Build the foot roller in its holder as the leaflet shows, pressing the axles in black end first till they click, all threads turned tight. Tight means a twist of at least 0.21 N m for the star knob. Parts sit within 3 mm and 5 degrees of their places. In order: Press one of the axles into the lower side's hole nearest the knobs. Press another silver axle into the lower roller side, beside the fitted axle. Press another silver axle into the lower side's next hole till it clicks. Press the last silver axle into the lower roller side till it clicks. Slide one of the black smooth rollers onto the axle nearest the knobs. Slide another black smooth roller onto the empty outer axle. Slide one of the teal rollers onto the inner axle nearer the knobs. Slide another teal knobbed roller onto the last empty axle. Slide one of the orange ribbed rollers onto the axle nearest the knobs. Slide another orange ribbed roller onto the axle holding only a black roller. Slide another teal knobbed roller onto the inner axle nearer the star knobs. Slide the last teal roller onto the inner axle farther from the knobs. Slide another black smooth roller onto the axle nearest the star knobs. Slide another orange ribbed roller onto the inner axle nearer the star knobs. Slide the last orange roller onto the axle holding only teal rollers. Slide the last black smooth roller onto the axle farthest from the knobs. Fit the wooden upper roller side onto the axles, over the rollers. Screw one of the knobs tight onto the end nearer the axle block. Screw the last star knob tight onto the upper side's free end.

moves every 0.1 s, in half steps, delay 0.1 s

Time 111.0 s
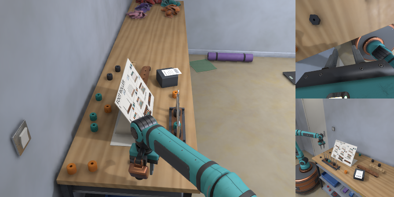C535 R493722434500600500597500476044

B555540500
B552538500
B549536500
B545534500
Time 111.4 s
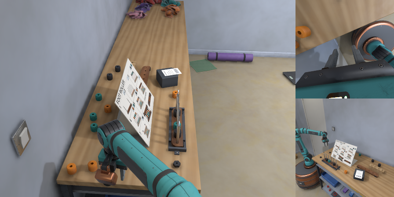C535 R465722427500600500597500476044

B541531500
B537527500
B532523500
B527519500
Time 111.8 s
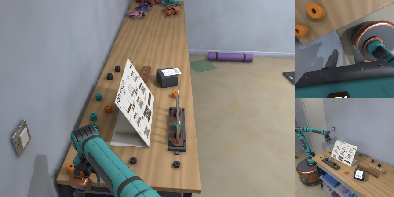C535 R444722422500600500597500476044

B521515500
B515511500
B508506500
hold
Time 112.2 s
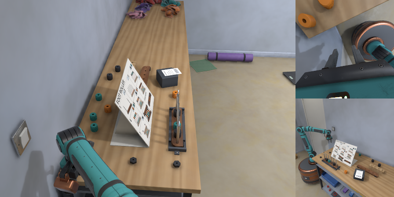C535 R434722419500600500597500476044

hold
hold
hold
hold
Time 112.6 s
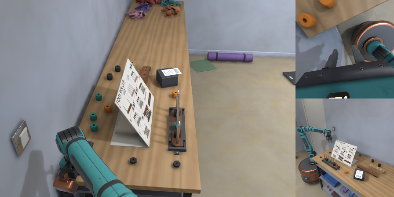C535 R434722420500600500597500476044

hold
R500500533504500499500
R499502570508500498503
R496504608512500497500
R497504627516500496503
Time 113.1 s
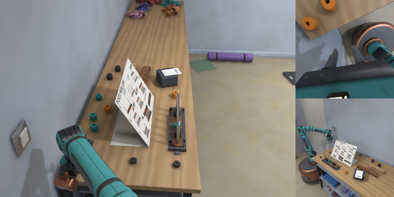C535 R434722424501600502597500476045

R497504635517500496500
R495504637517500496500
R496504639517500496500
R496504639517500496503
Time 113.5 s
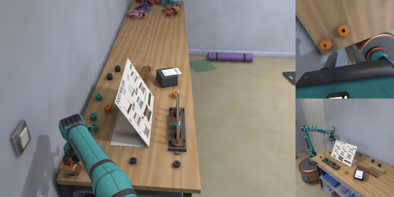C535 R433723446503599510597500476048

R498504639519500495500
R497502637520500497500
R495502637520500497500
R495502637517500496503
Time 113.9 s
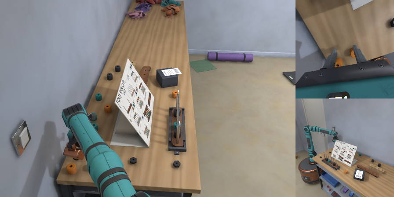C535 R432724470505598519597500476051

R494502638517500496500
R496502637517500496500
R496502637519500495500
R495502635519500495500
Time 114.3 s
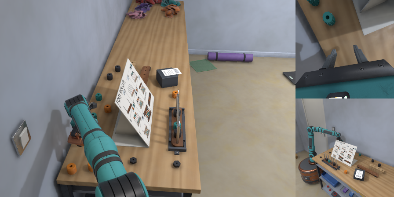C535 R431725493507596528597500476054

R495502627518500498500
R496500613516500498503
R498498575
R499496537
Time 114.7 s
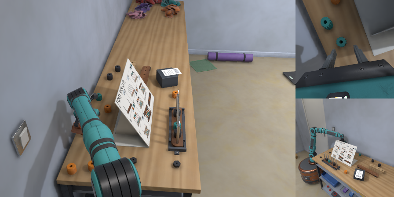C535 R430726515509593537597500475057

R501496510504500499500
hold
hold
hold
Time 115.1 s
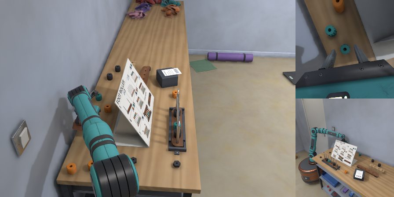C535 R430726520510592539597500475057

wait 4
R501494496
hold
hold
hold
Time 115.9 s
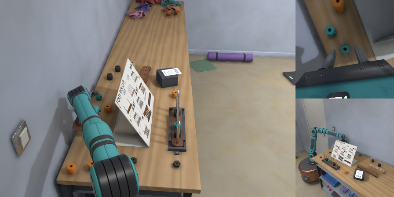C535 R430726520510591539597500475057

hold
R500522498
R498546499
R498556499
R500546498
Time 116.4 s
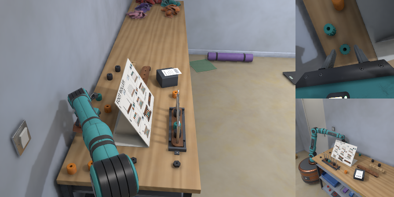C535 R430731520510591539597500475057

R501528498
hold
hold
hold
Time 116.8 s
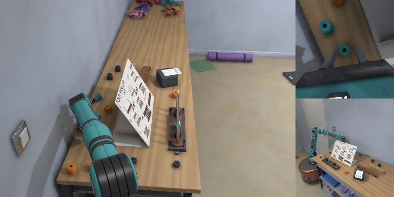C535 R430736520510591539597500475057

R500498498500500500460
R500498498500500500460
R500498498500500500460
R501498498500500500490
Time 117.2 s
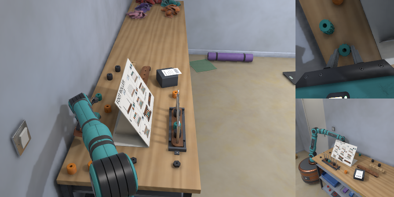C535 R429736520510591539597500475038

R501498498500500500490
R501498498500500500490
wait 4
R504464501500502500500
R510430506500506500500
R520392515500514500500
R531378525502522499500
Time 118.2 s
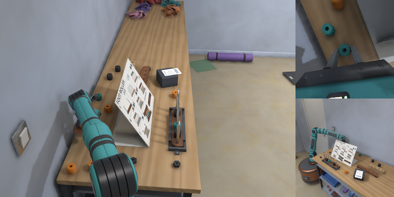C535 R430730521511592539596500473038

R538370531502528499500
R542368533502530499500
R543368535500530500500
R543368534500532500500
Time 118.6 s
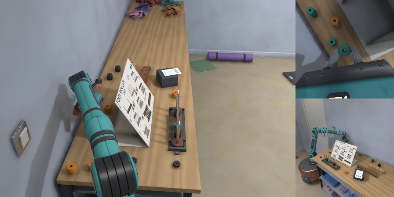C535 R436708526517591537591500459038

R543368535500532500500
R543368534502532499500
R546368533502532499500
R553372532502534499500
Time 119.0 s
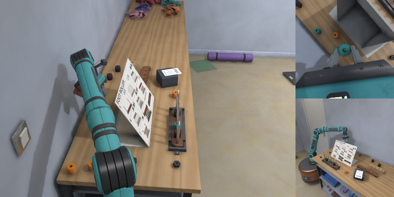C535 R443687532523592533582500443038

R564378530502536499500
R579388528502540499500
R601410523500544500500
R619434514499546499500
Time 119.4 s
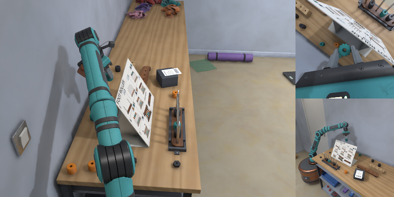C535 R454667538529591528568501427038

R632468504500546497500
R638496494500544497500
R636524487501542498500
R633544482500538500500
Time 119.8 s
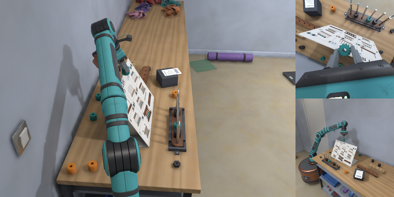C535 R476662539536591519547500412038

R629558479500534500500
R625562477500532500500
R622564477500530500500
R621566476500530500500
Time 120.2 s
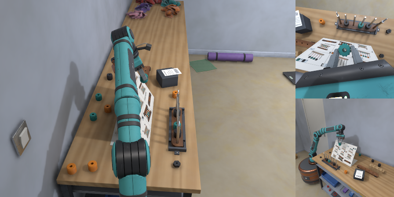C535 R497672536539591511528500404038

R621566475500530500500
R622566476500530500500
R620566477500530500500
R620564476500530498500
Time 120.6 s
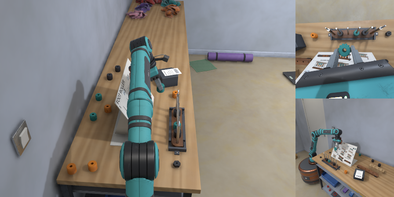C535 R517684533540592504511500401038

R612560478500528498500
R599552480500526500500
R566534486
R536516491
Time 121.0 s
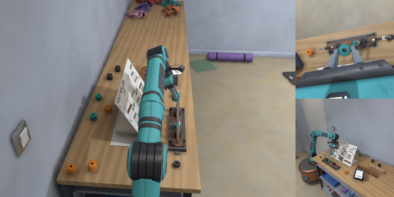C535 R536694529540591498495500400038

hold
hold
hold
R500502500
R498508502
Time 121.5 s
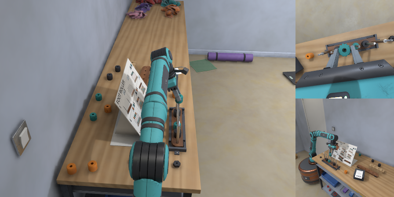C535 R538696529540591497493500400038

R498518502
R500530500
R502554498
R502580496
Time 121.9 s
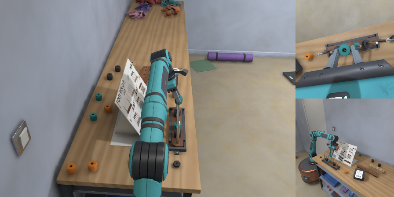C535 R538699530540591497493500400038

R500598496
R500606496
R500606498
R502602498
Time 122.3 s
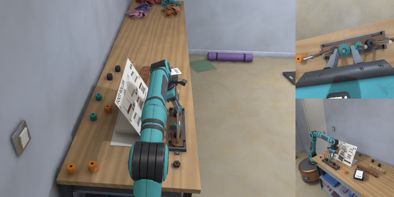C535 R538714529540591497493500400038

R502576498
R502546498
R500518496
hold
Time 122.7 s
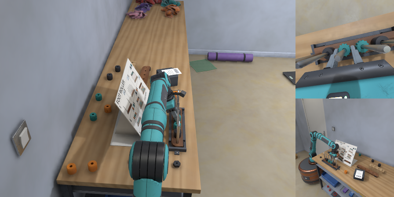C535 R538729529540591497493500400038

hold
hold
R502498498500502500510
R502498498500502500506
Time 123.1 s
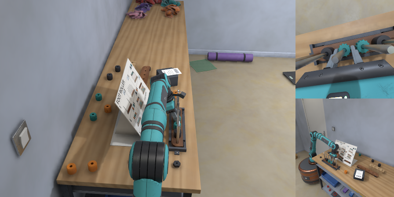C535 R538730529540591497493500400038

R502492498
R502460498
R500422498
R500386498
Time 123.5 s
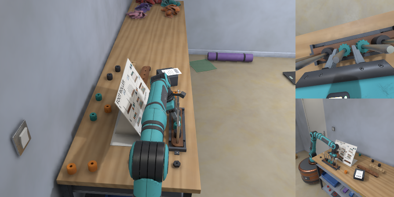C535 R538728529540591496492499400044

R500368496
R501358492
R500360480
R498378448500500502500
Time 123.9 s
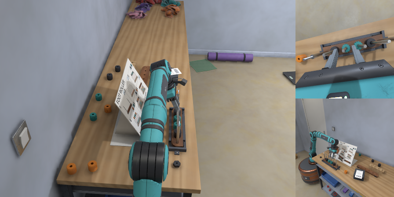C535 R538708529540592497492500400044

R495404414500500506503
R491438382501500510500
R487468365501500512500
R479492359501500512500
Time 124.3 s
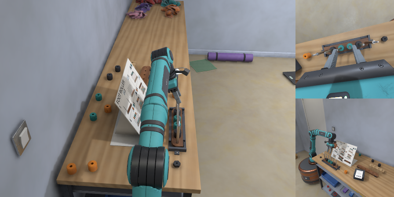C535 R537691518538593497492500400047

R465506360501500512500
R444516370501500512500
R425524381501500512503
R404532397501500514500
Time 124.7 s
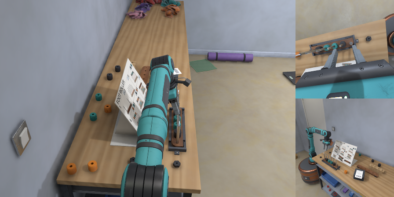C535 R532691495531595498493500400047

R391536412501500516503
R382542426501500516500
R375544437501500516500
R370546447499500514500
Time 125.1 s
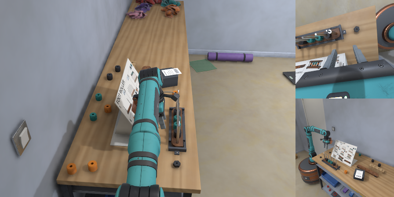C535 R514698479524597499493501400051

R368546453501500514500
R367548458501500514500
R367546460501500514503
R367548460501500514500
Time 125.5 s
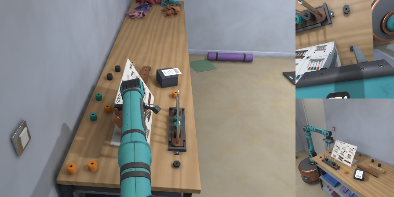C535 R492706471517598499493500400051

R367548460501500514500
R367546460501500514500
R365546460501500514500
R365548462501500514500
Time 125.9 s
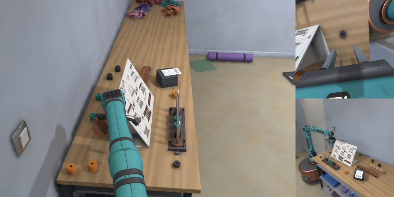C535 R470714465511599500493501400054

R367546462501500514503
R375544463501500514500
R387538468501500512500
R422526478
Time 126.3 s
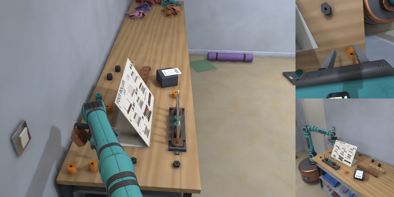C535 R448723458504600500493501400057

hold
hold
hold
hold
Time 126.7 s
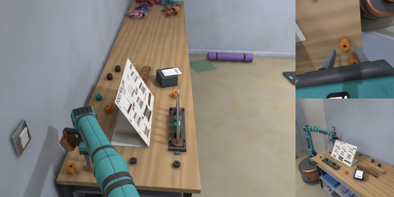C535 R438726456501600500493500400057

hold
hold
R500522498
R500546498
R500556498
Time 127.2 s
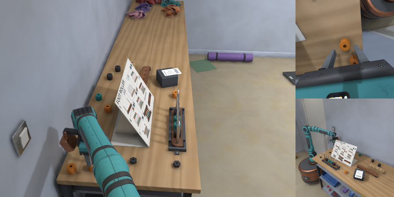C535 R438728456500600501493501400057

R500546498
R502526496500500502500
R502514496
hold
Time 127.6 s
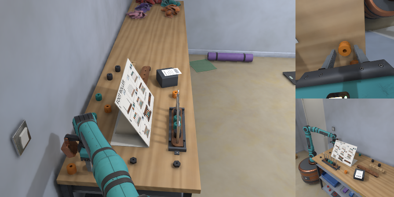C535 R438736456500600500493500400057

R500500498500500500500
hold
R500498498500500500460
R502496498500500500460
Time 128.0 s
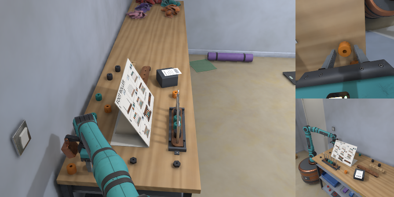C535 R438736456500600500493500400057

R502496498500500500460
R502496498500500500462
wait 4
R512468501
R526438504
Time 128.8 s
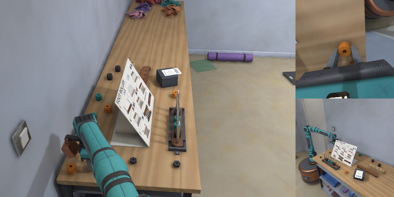C535 R438736456500600500493500400038

R557416512
R586414520
R606416526
R614420530
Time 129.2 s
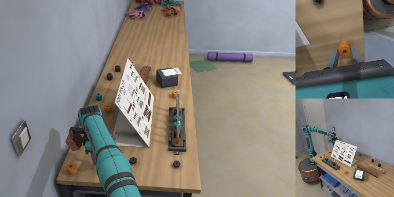C535 R446725458499600500493500400038

R616420529
R618422529
R619424531
R621428537
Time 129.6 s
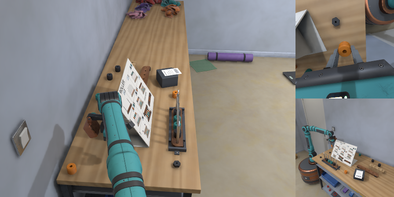C535 R465712463499600500493500400038

R622434543
R624442547
R624450553
R625456559
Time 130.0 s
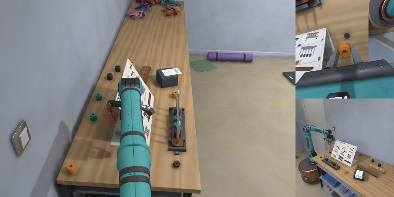C535 R485701470499600500493500400038

R623466565
R623476569
R622486575
R620492579
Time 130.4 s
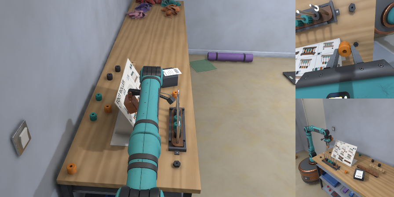C535 R505694481499600500493500400038

R618498581
R616500580
R604510571
R587516558
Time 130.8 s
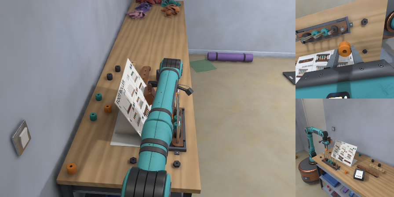C535 R525694494499600500493500400038

R555516536
R527508518
hold
hold
